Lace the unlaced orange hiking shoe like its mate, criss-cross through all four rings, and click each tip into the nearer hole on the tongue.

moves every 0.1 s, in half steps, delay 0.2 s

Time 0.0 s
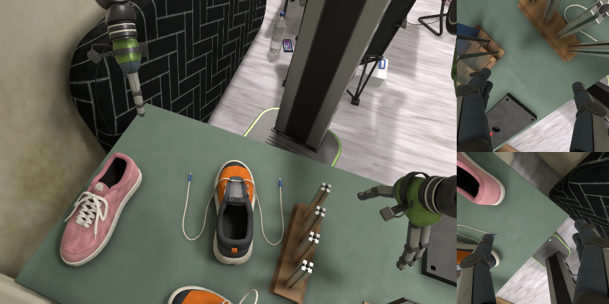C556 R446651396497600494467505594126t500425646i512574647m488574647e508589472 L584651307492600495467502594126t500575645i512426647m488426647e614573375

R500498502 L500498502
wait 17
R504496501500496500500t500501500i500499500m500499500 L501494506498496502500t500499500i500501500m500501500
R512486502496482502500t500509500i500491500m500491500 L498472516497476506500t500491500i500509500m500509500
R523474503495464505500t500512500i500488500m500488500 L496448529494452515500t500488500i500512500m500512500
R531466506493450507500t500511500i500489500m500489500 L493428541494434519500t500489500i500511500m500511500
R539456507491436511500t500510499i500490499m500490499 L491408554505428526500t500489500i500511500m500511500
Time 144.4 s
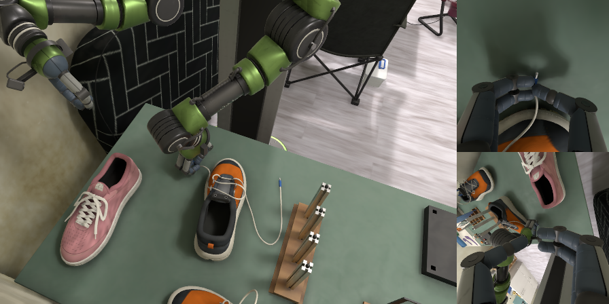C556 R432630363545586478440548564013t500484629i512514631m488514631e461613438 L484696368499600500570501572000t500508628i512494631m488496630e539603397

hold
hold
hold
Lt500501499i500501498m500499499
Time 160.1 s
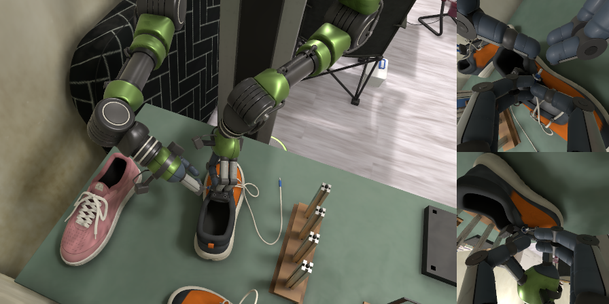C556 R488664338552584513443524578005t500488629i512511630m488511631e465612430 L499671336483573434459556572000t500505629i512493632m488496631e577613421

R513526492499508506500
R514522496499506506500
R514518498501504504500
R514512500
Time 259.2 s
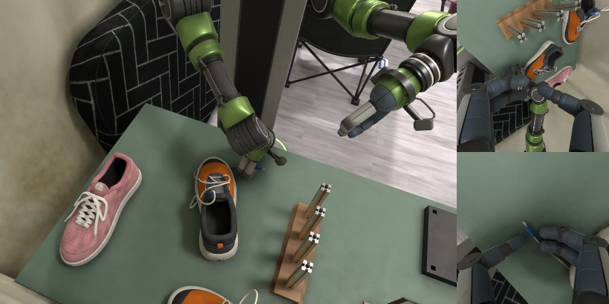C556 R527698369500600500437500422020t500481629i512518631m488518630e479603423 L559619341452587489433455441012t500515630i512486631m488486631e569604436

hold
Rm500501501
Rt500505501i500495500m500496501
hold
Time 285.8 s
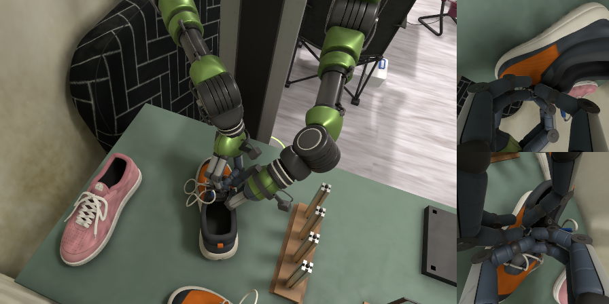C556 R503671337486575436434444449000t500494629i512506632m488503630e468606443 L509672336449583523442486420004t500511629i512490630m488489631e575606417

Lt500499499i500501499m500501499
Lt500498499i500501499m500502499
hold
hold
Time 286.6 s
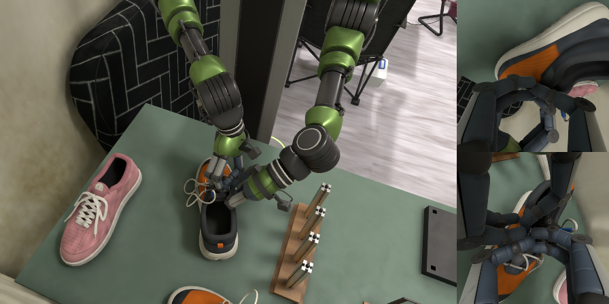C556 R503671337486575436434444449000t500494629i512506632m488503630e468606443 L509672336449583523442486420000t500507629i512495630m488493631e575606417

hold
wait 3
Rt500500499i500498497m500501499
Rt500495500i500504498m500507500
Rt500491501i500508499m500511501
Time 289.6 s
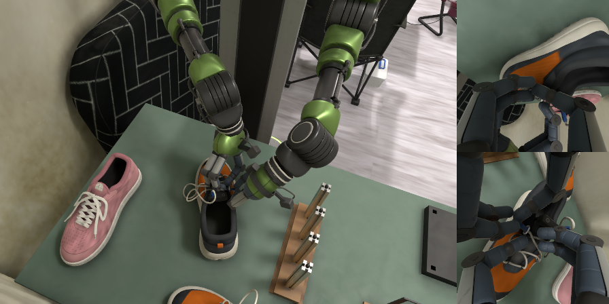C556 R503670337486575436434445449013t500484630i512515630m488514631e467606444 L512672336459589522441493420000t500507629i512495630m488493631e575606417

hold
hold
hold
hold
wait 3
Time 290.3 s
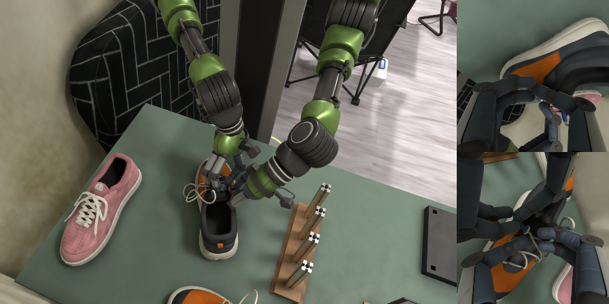C556 R503670337486575436434444449013t500485629i512515630m488514631e467606444 L512672336459589522441493420000t500507629i512495630m488493631e575606417

hold
L504498501m500503498
L506498501
L510498501
L510498501
L512498500
L510498501
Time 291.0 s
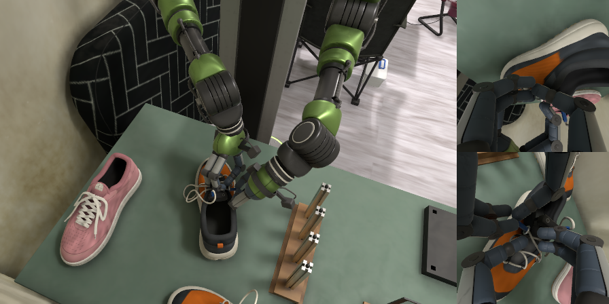C556 R503670337486575436434444449013t500485629i512515630m488514631e467606444 L513672336459589522441493419000t500507629i512495630m488494630e575606417

hold
hold
hold
L506498499
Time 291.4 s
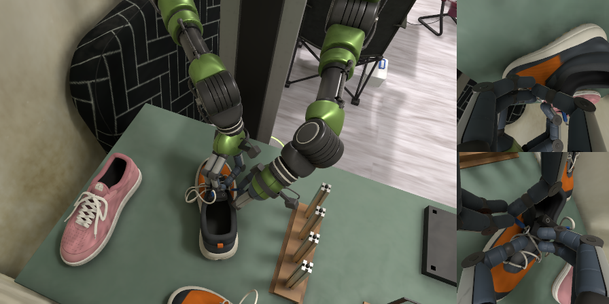C556 R503670337486575436434444449013t500485629i512515630m488514631e467606444 L514672335459589522441493420000t500507629i512495630m488494630e575606417

L510498499
L512496498
L512496498
L512494498
L512494498
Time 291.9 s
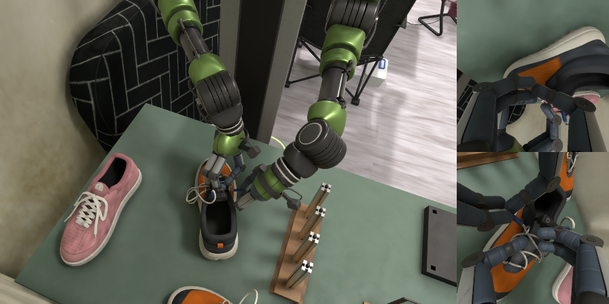C556 R503670337486575436434444449013t500485629i512515630m488514631e467606444 L516671335459589522441493419000t500507629i512495630m488494630e575606418

L512494498
L512494498
hold
hold
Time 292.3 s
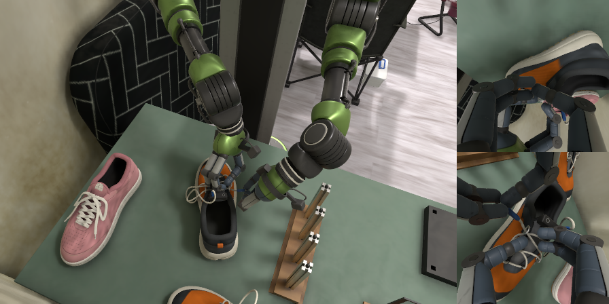C556 R503670337486575436434444449013t500485629i512515630m488514631e467606444 L518671334459589522441493420000t500507629i512495630m488494630e575606418

hold
hold
R499488508t500499500i500501500m500501500
R496474513500500498500
R486460516503498492500
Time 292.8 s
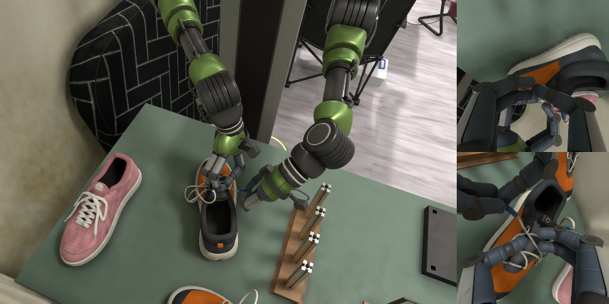C556 R503670337486575436434444449013t500485629i512515630m488514631e467606444 L519670334459589522441493419000t500507629i512495630m488494630e575606418

R476450517508496481500 L501498504496502501500
R466442518513494472500 L499490508485506508500
R460436517516494464500 L499480510470512516500
R466434516517492460500 L500474512459514523500
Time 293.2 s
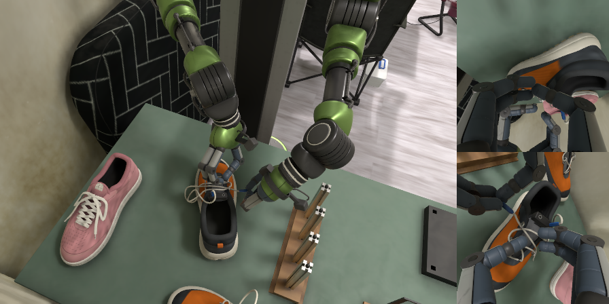C556 R502666339488576436433447449015t500484630i512515631m488515631e466606447 L519670334459589522441493420000t500507629i512495630m488494630e575606418

R475434513517492460500 L504472512455514524500
R495436505519492459500 L505472509452514522500i500501500m500502499
R514438496521492461500 L508472503450514520500t500498499
R533444490521492461500 L512472498450514518500
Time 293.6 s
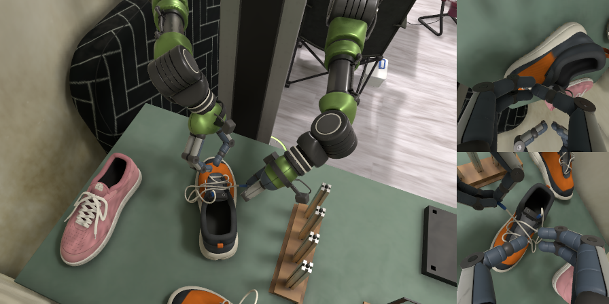C556 R496654342511582445425470441015t500484630i512515631m488515631e467606449 L519667336451587507437470428000t500507629i512495630m488494630e577605426

R547452486523492461500 L514472496448514517500t500497498i500502499m500503499
R553466487523492461500 L516470496447514515500
R551480487525492462500 L516470496447512513500
R547498488525492462500 L514470496447510511500m500504498
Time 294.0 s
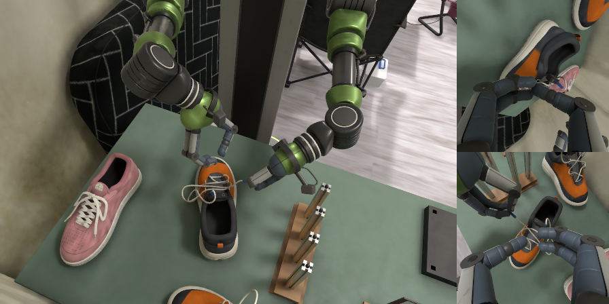C556 R501645341533584456424496435015t500484630i512516631m488515631e468606440 L520662335441580488436445446000t500506629i512496630m488494630e578605434

R545508488528492464500 L514472496445510509500
R545516488528492464500 L513472494444508507500
R543518490526492466500 L514472496444506505500
R531514494519494475500 L514472496446504505500
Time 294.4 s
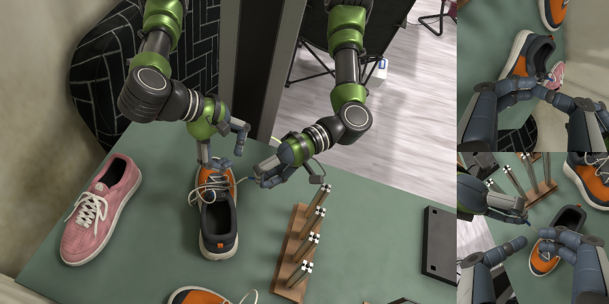C556 R509643339553580470429522433015t500484630i512516631m488515631e468605430 L522657334435569468438427471000t500506628i512496630m488494630e577604438

L514474496448504503500t500498499m500503498
L510480497462502501500t500499500i500500501m500502499
L506490499480502501500
hold
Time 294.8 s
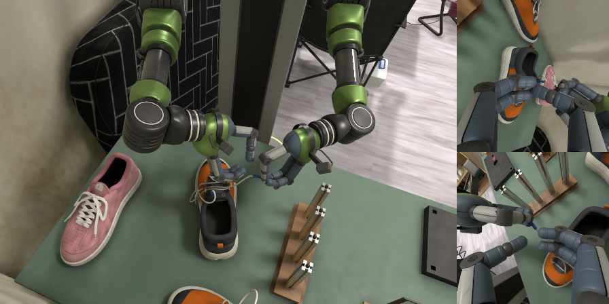C556 R516645337566573482436541435015t500484630i512516631m488515631e468603422 L525652332431554451440420497000t500506628i512496630m488494630e576603440

hold
hold
hold
hold
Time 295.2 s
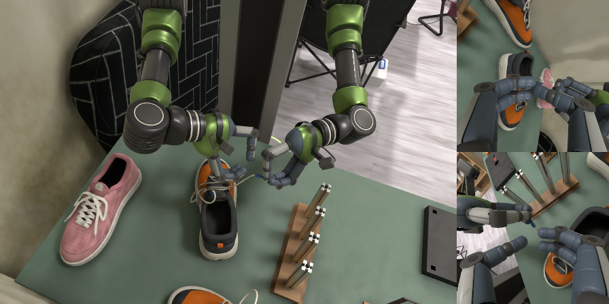C556 R516645338566573482437541435015t500484630i512516631m488515631e468603422 L525650332431549447440420505000t500507629i512496631m488494631e576603440

R468498504490498499500t500501500i500499500m500499500
R437498508480498501500
R412496509472502502500
R407496510468506502500
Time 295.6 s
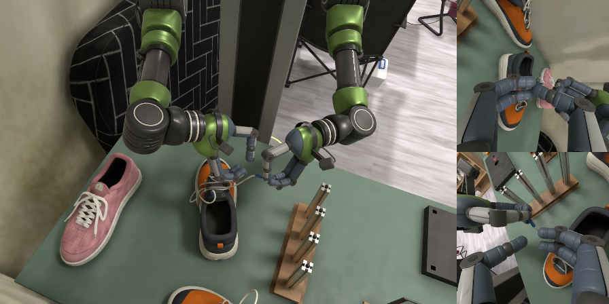C556 R516645338566573482437541435015t500484630i512516631m488515631e467603422 L525650332431549447440420505000t500507629i512496631m488494631e576603440

R407498510466510504500
R412502509465510507500
R424512504467506506500 L500498502
R439522498469500506500
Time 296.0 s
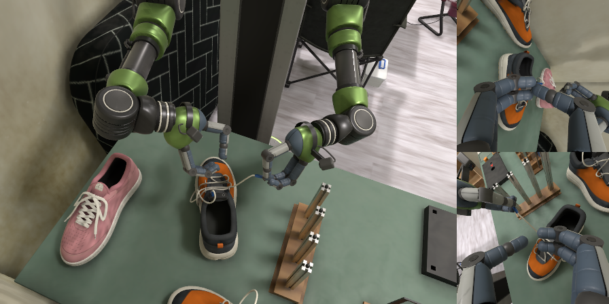C556 R499645339565569467435528429013t500484629i512515630m488514631e465605429 L525650332431549447440420505000t500507629i512496631m488494631e576603440

R454534490472494506500
R466542484474488505500
R473546479476486505500
R477546481478486505500
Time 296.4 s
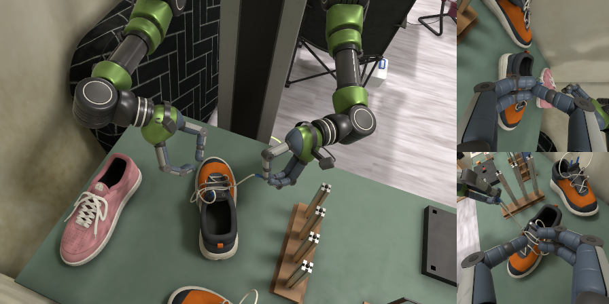C556 R488648338562563454433512427013t500484629i512515630m488514631e465605433 L525650332431549447440420505000t500507629i512496631m488494631e576603440

R486534488486490504500
hold
hold
R500500502
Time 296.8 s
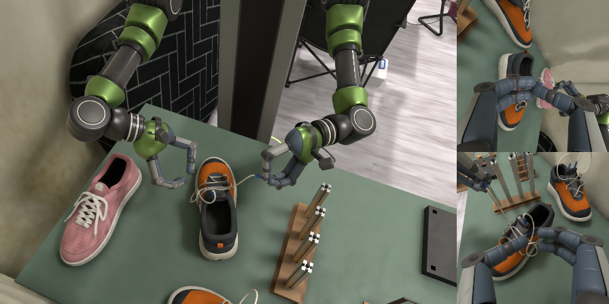C556 R484655335564559451439502421013t500484629i512515630m488514631e463604428 L525650332431549447440420505000t500507629i512496631m488494631e576603440

hold
hold
hold
hold
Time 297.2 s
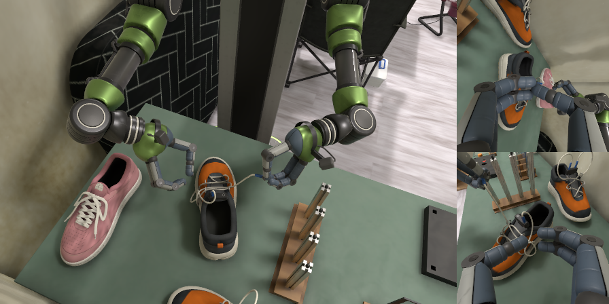C556 R483656334565559451440500420013t500484629i512515630m488514631e463604428 L525650332431549447440420505000t500507629i512496631m488494631e576603440

hold
hold
R500498502
hold
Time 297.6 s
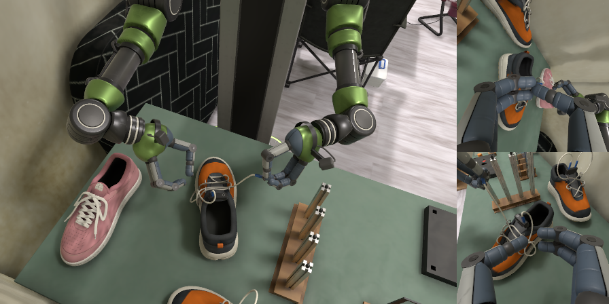C556 R483657334565559451440500420013t500484629i512515630m488514631e463604428 L525650332431549447440420505000t500507629i512496631m488494631e576603440

hold
R504510498513506488500
R509522495527514478500
R511530493539518471500
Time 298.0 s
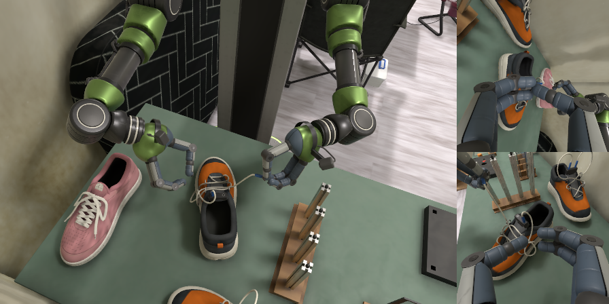C556 R483656334565559451440500420013t500484629i512515630m488514631e463604428 L525650332431549447440420505000t500507629i512496631m488494631e576603440

R513532492543520470500
R513532490543520470500
R513532492543520472500
R513532492545520472500
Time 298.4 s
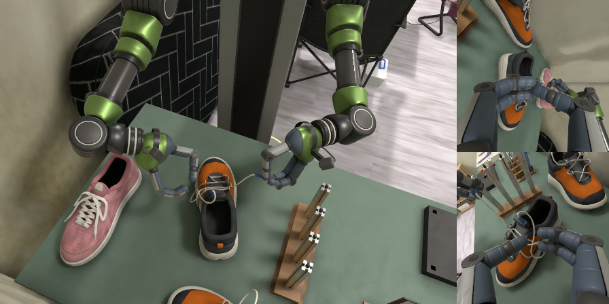C556 R485662333569558457434527430013t500484629i512515630m488514631e461603422 L525650332431549447440420505000t500507629i512496631m488494631e576603440

R511528493543518474500
R509520495530512482500
hold
R502502502506502497500
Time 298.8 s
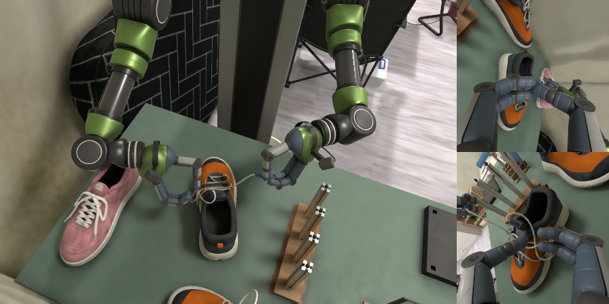C556 R487667331574556464434554448013t500484629i512515630m488514631e458600413 L525650332431549447440420505000t500507629i512496631m488494631e576603440

hold
hold
hold
R504504499
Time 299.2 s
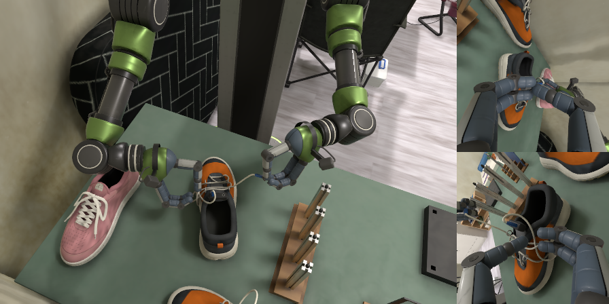C556 R488668331575556465434558451013t500484629i512515630m488514631e457599411 L525650332431549447440420505000t500507629i512496631m488494631e576603440

R508508497500500498500
R512512496501500496500
R512512496
R512510496502500498500
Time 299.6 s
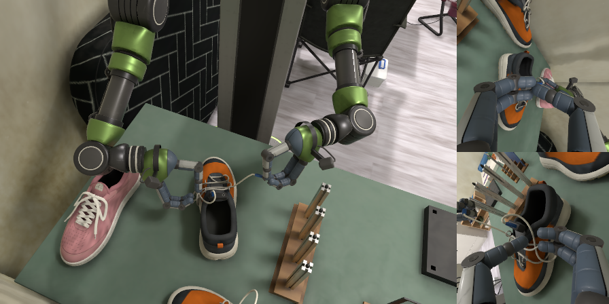C556 R489669330576555465435558451013t500484629i512515630m488514631e457599410 L525650332431549447440420505000t500507629i512496631m488494631e576603440

R512508496
R512508496
R512506496
R512506496
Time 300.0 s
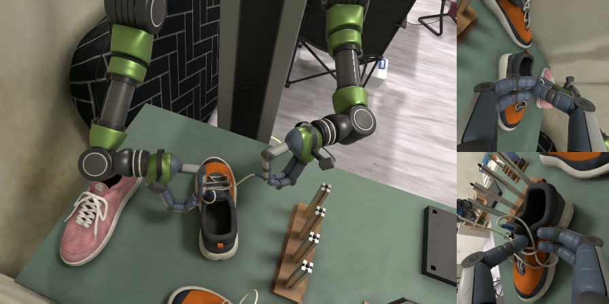C556 R490671330576555466436560452013t500484629i512515630m488514631e456597406 L525650332431549447440420505000t500507629i512496631m488494631e576603440

R510506499
hold
hold
R504502501
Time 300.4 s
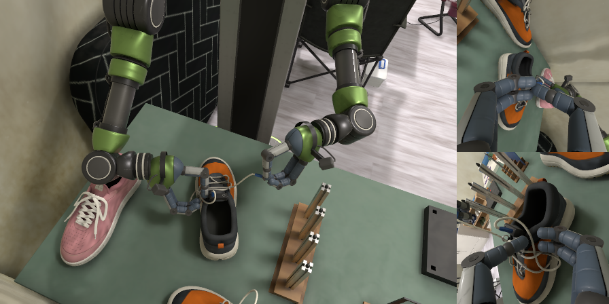C556 R492672329577554466436560452013t500485629i512515630m488514631e456596403 L525650332431549447440420505000t500506629i512496631m488494631e576603440

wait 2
Rt500499501
R504502501500502500500
Rt500499502
hold
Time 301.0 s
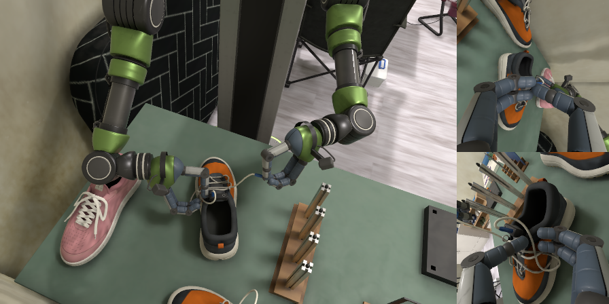C556 R492672329577554466436560452013t500485629i512515630m488514631e456596403 L525650332431549447440420505000t500506629i512496631m488494631e576603440

R502502502
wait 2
Rt500502501i500498500m500497500
Rt500505500i500495500m500495500
Rm500495500
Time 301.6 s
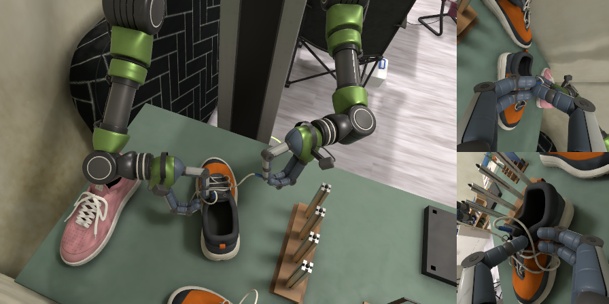C556 R492672329576554465436560452013t500484630i512515630m488514631e456596403 L525650332431549447440420505000t500506629i512496631m488494631e576603440

Rt500506499i500495500m500495500
Rt500505500i500495500m500495500
Rt500505500i500495500m500495500
Rt500505500i500495500m500495500
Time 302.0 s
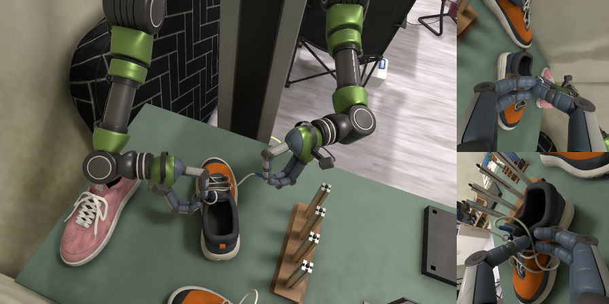C556 R492672329577554465436560452004t500488629i512510631m488509631e456596403 L525650332431549447440420505000t500506629i512496631m488494631e576603440

Rt500505500i500495500m500494500
Rt500505500i500495500
Rt500504501i500495500m500496499
Rt500505500
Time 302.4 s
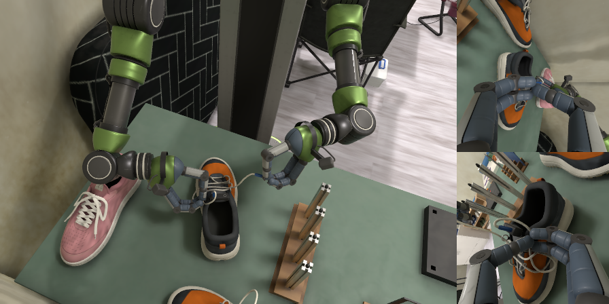C556 R492672329576554465436560452000t500493629i512505631m488504631e456596403 L525650332431549447440420505000t500506629i512496631m488494631e576603440

Rt500502499i500498499
Rt500505497i500496497m500494497
Rt500506496i500495497m500492496
R497494504t500506496i500494497
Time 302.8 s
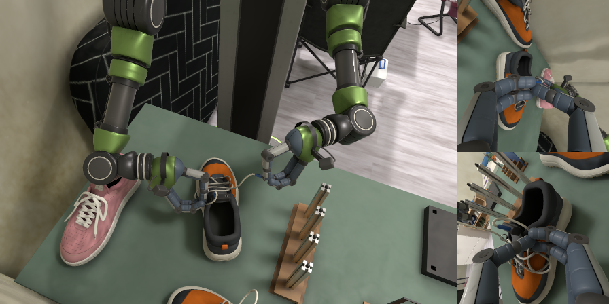C556 R492672329576554465436560452000t500495630i512503632m488504633e456596403 L525650332431549447440420505000t500506629i512496631m488494631e576603440

R493488505t500504497i500496497m500494496
R490484503498498502500
R492484497496498502500t500505496i500496497m500494496
R493484489493498505500t500506496m500493496
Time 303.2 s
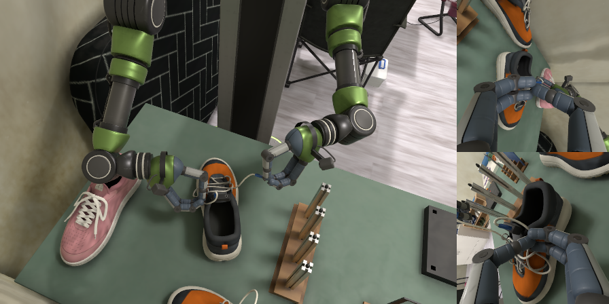C556 R492671329576554465435560452000t500495630i512502631m488503632e456597404 L525650332431549447440420505000t500506629i512496631m488494631e576603440

R493484481491498507500i500495497
R495484476489496509500t500507496
R497484474487496510500m500492495
R497484474487496510500t500508495i500495497
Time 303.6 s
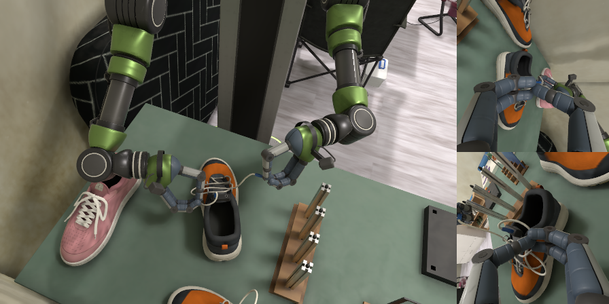C556 R490669327575556464434556449000t500495629i512501631m488503632e457597405 L525650332431549447440420505000t500506629i512496631m488494631e576603440

R497486476489496509500
R496490484493496507500
hold
hold
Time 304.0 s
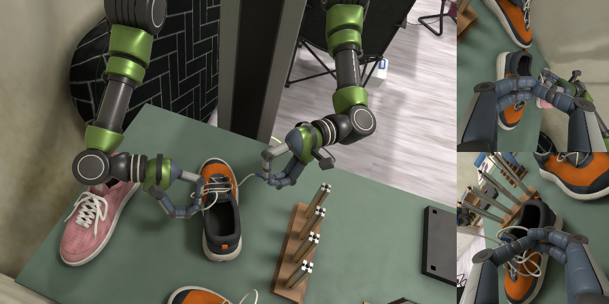C556 R490666322573557462433548444000t500495629i512501631m488503632e457596404 L525650332431549447440420505000t500506629i512496631m488494631e576603440

hold
hold
R503492496496500502500
R505488489493500505500
R506484483491500505500
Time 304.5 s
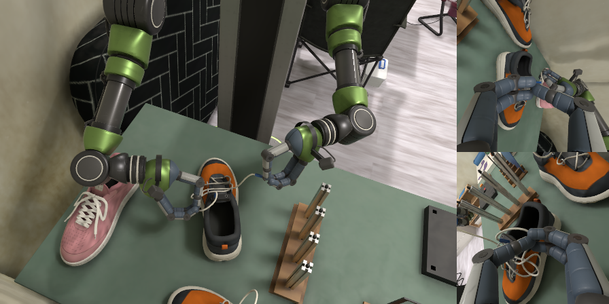C556 R489666321572558462433547443000t500495629i512501631m488503632e456596403 L525650332431549447440420505000t500506629i512496631m488494631e576603440

R506486481491500507500
R506484481491500507500
R506486481491500507500
R506484481489500507500
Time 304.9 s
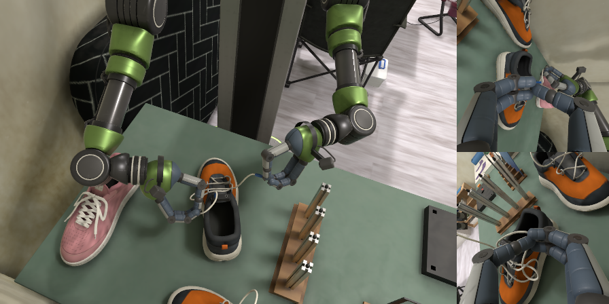C556 R490664318570558459431542441000t500495629i512501631m488503632e457596403 L525650332431549447440420505000t500506629i512496631m488494631e576603440

R506486483491500507500
R505488489493500505500
hold
hold
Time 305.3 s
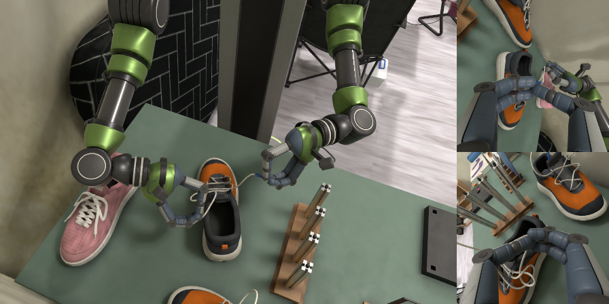C556 R491662315568559456429535439000t500495629i512501631m488503632e458597404 L525650332431549447440420505000t500506629i512496631m488494631e576603440

hold
R504490501479484513500
R508482501457468526500
R510476503440456536500
